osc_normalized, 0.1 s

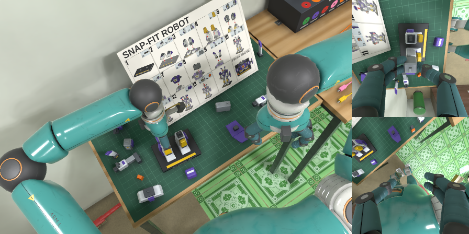R 257 -162 291, 0 -8 -100, -38 -92 8, 59, tips 0 -39 145, 12 37 146, -12 37 147. L 443 64 125, 3 0 -100, -100 -4 -3, 19, tips 0 19 144, 12 -16 146, -12 -17 146. Base. Camera 64 62 898, 48 -6 -88, -34 -93 -12

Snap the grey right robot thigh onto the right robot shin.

[0.000, 0.000, 0.000, 0.000, 0.000, 0.000, 0.06, 0.000, 0.000, 0.000, 0.000, 0.000, 0.000, 0.000, 0.000, 0.000, 0.000, 0.002, -0.007, 0.000, 0.000, 0.000, 0.94, 0.000, 0.000, 0.000, 0.000, 0.000, 0.000, 0.000, 0.000, 0.000, 0.000, 0.000, 0.000]
